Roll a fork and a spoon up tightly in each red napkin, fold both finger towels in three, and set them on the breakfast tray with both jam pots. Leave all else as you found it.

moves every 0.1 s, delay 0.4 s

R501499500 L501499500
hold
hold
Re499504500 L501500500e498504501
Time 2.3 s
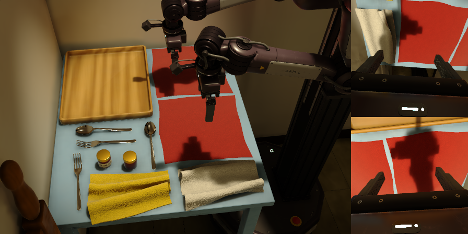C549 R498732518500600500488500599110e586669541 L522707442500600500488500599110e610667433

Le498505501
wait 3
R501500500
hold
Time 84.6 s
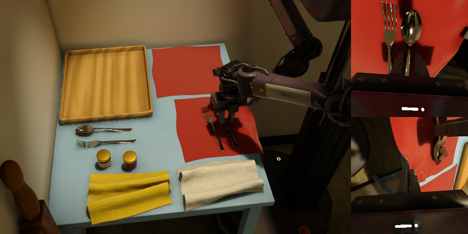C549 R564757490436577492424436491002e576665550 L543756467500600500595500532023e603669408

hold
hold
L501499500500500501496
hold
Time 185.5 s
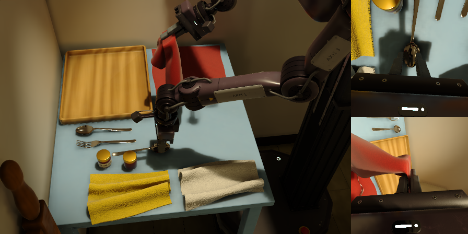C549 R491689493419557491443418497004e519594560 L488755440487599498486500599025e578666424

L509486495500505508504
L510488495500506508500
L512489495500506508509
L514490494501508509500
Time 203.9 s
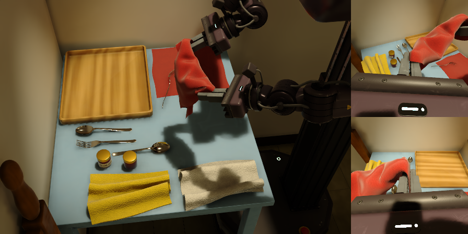C549 R505679467414550490484492598004e538648548 L516683428414534537540500592002e651646395

R501499500500500500533
R501499501
hold
hold
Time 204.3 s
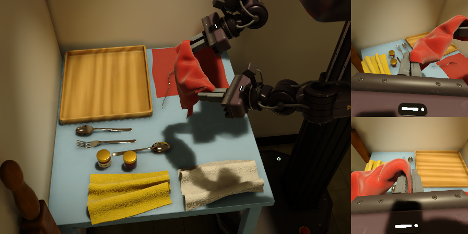C549 R505679467414550490484492598017e538648548 L516683428414534537540500592002e651646395

hold
hold
hold
hold
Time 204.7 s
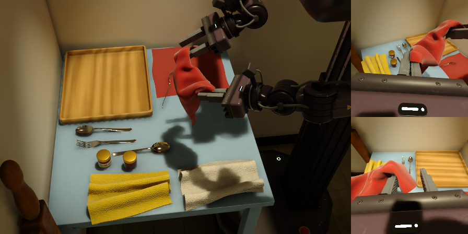C549 R505679467414550490484492598050e538648548 L516683428414534537540500592002e651646395

hold
R501500504 L501493503500501501500
R501501509 L502486505501501502500
R502501513e493488512 L503479507501502502500
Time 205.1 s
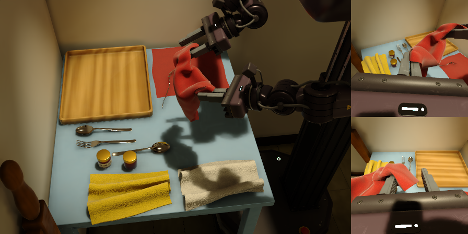C549 R505679467414550490484492598050e538648548 L516683428414534537540500592002e651646395

R502501517e490482515 L503474509501503502500
R502502518e490481516 L502471510501503502500
R502503518e490480515 L502470510501503503500
R501502518e490480513 L503471510501503503500
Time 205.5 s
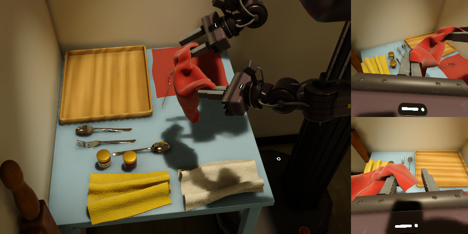C549 R505679468414550490484492598050e538647549 L516681428414533538540500592002e651646395

R501502517e491480511 L503473509502503503500
R502501512e494486507 L503482506e499501500
R502501506e497493504 L502490503500501501500e500503506
R501500503e498496502 L501493501500501501500e500508516
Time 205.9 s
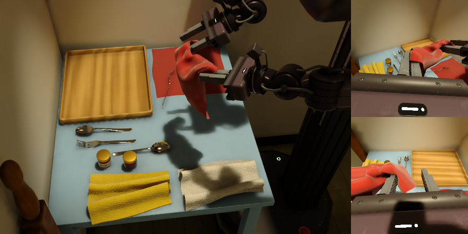C549 R506680476414550490484492598050e534639556 L517668432414530542544500590002e652644393

R501500503e498496502 L499494501e497518546
R501500504e498496502 L500494501500500501500e491525578
R501500504e498497502 L502496504e484520580
Re499498501 L503498505500501500500e487510545
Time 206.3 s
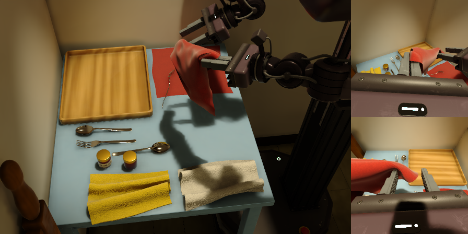C549 R506681481414550490484492598050e531633559 L518660435415527545546500589002e652644393

Le493503512
hold
hold
hold
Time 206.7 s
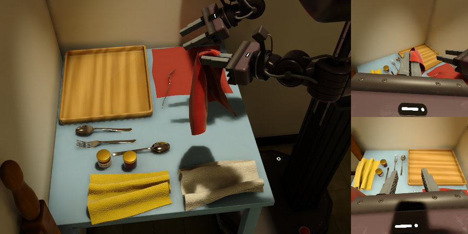C549 R506681482414550490484492598050e530632560 L517658435414525545547501589002e649651421

hold
hold
R501499500
hold
